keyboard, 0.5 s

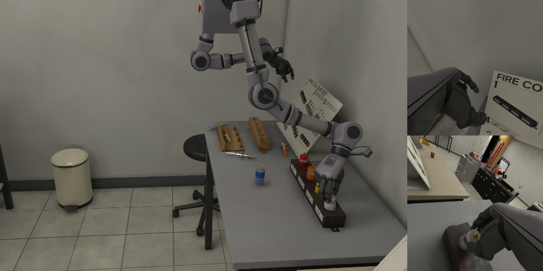R 438 736 1130, 4 99 -9, -75 -3 -66, 23, tips 14 29 124, 22 67 125, 5 67 125, -12 43 56, -28 40 51. L 439 574 1959, 38 88 -27, -58 0 -81, 28, tips 15 -17 125, 23 -76 126, 5 -43 74, -11 -40 66, -27 -38 59. Base. Camera 826, 1 42 91, 100 -1 0

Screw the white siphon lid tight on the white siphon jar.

R> d4 s1 i1 e19 x15 L> x1
